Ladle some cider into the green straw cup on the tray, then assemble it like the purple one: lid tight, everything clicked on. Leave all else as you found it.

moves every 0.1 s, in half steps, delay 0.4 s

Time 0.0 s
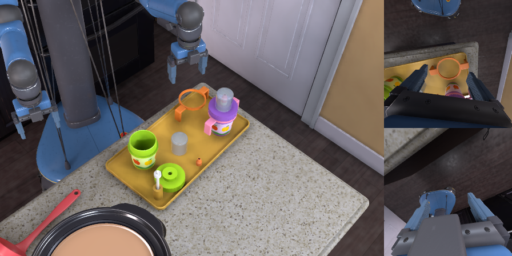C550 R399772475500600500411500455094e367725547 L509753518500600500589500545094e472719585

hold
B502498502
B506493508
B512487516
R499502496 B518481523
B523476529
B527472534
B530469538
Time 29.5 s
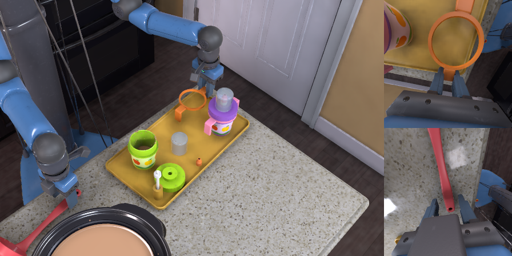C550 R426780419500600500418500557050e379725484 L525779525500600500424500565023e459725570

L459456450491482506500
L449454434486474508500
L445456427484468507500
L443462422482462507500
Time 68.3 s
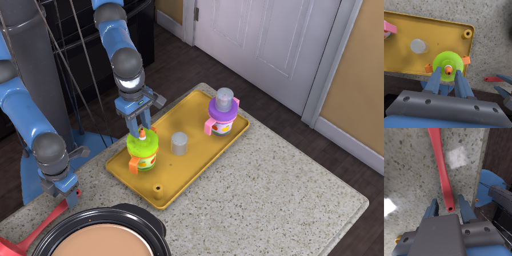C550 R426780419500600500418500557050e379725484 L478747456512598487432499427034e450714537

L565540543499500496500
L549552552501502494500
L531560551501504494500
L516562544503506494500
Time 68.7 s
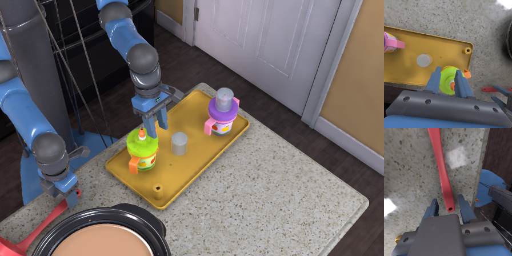C550 R426780419500600500418500557050e379725484 L491746455516597480435495424034e454714538

L507550530
L501534516501502496500
L499518508
hold
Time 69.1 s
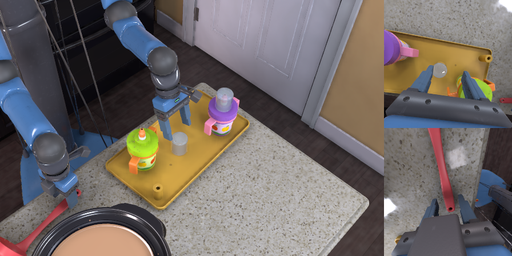C550 R426780419500600500418500557050e379725484 L503758465519596480434498425070e456718546

hold
L500510500
L500524500
L500534502
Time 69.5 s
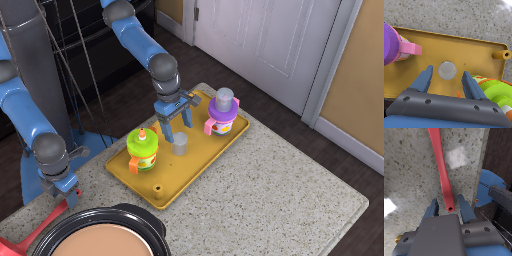C550 R426780419500600500418500557050e379725484 L504766470521596480432500427070e454721551

L500536502
L500530500
L500522500
hold
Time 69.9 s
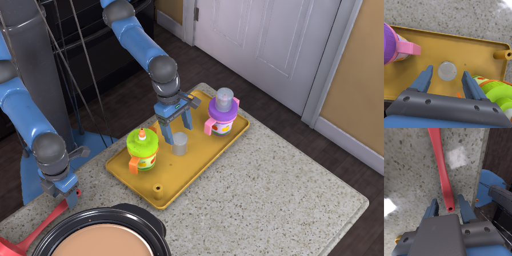C550 R426780419500600500418500557050e379725484 L504769470522596480432500427070e454721551

L498502502
L498500500500500500468
L500500500
hold
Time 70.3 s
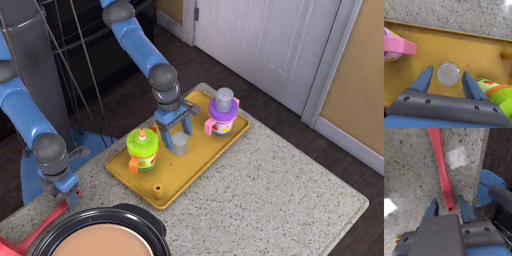C550 R426780419500600500418500557050e379725484 L504776470522596481432500427070e454721552

hold
hold
hold
hold
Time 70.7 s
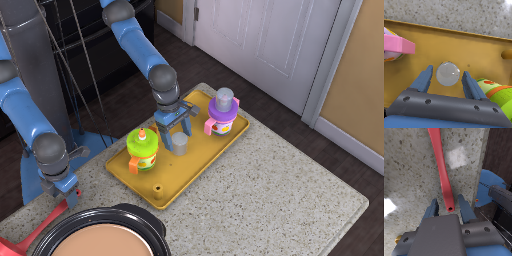C550 R426780419500600500418500557050e379725484 L504776470522596480432500427065e454721552

hold
hold
hold
L500492500
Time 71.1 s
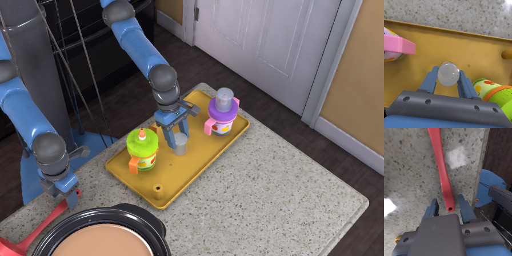C550 R426780419500600500418500557050e379725484 L504776470521596480432500427047e454721552

L498482500
L493460497
L487438495500502500500
L481420490
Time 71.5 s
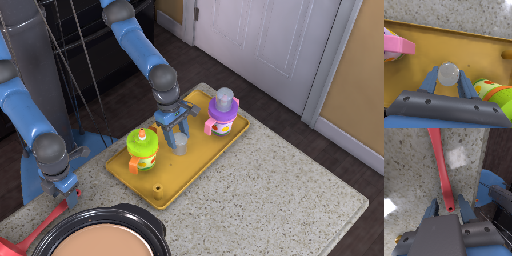C550 R426780419500600500418500557050e379725484 L504776470522596480432500427047e454721552

L474410487500502500500
L468406484500504498500
L465408481503504496500
L455416477502506498500
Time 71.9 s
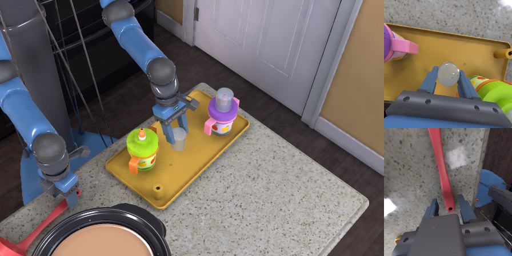C550 R426780419500600500418500557050e379725484 L502767469522596480432500427047e453721551

L446426472502510498500
L437446466500512500500
L433464465499516504500
L446484472499514504500
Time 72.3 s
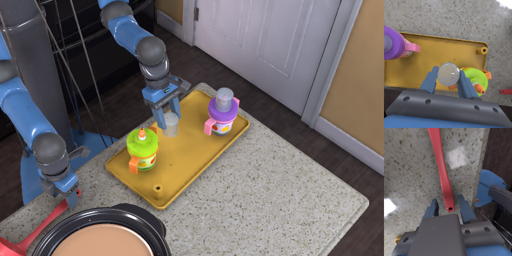C550 R426780419500600500418500557050e379725484 L495747466523595480430502429047e453719546

L465498481499510504500
L483502493
hold
hold
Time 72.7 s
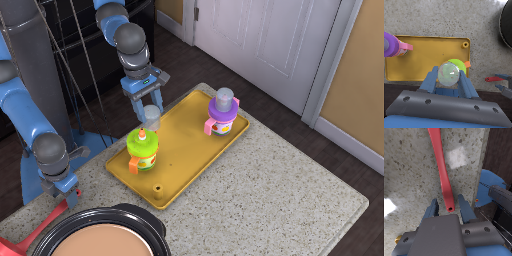C550 R426780419500600500418500557050e379725484 L481734458520596478422501437047e449715538

L500500500
hold
L500506500
L500512500
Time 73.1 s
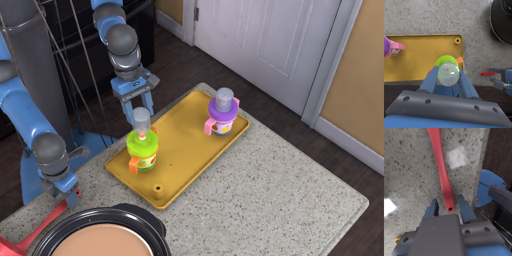C550 R426780419500600500418500557050e379725484 L477734456518596477421500439047e449715538

L500522500
L500530500
L500540500
L500544500
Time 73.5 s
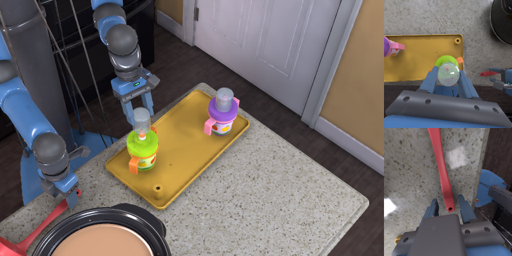C550 R426780419500600500418500557050e379725484 L477735456518596477421500439047e449715538

L500538500
L500534500
L500530500
L500526500
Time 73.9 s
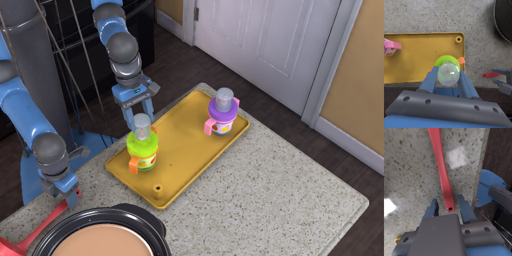C550 R426780419500600500418500557050e379725484 L477743456518596477421500439048e448717541

L502530500
L502534500
L502536500
hold
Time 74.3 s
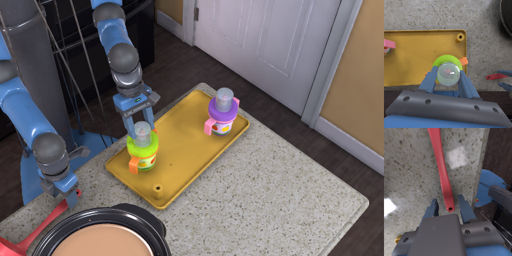C550 R426780419500600500418500557050e379725484 L477748456518596477421500439050e447718542

L502536500504502503500
hold
hold
L502528500
